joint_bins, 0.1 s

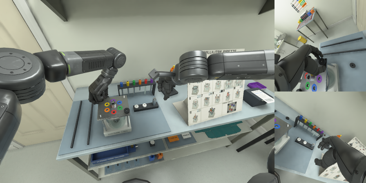R joints 129 58 -118 132 -110 72 -99, 415 -219 1053, 0 0 -100, 100 -9 0, 40, tips 15 19 124, 24 74 125, 7 74 125, -10 40 66, -21 39 60. L joints 106 -1 -118 58 111 -112 168, 500 76 996, 0 0 -100, 45 -89 -1, 31, tips 15 -24 124, 24 -70 126, 6 -70 125, -10 -40 66, -22 -39 59. Torso joints 306. Base. Head -13 41. Camera 90 -20 1402, 71 -16 -68, -22 -98 1

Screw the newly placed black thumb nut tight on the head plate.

128 128 128 128 128 128 128 108 128 128 128 128 128 128 128 128 128 128 128 128 128 128 128 135 120 104 121 155 135 128 83 128 128 128 128 128 128 128 128 128 128 128 128 128 128 128 128 128 128 128 128 128
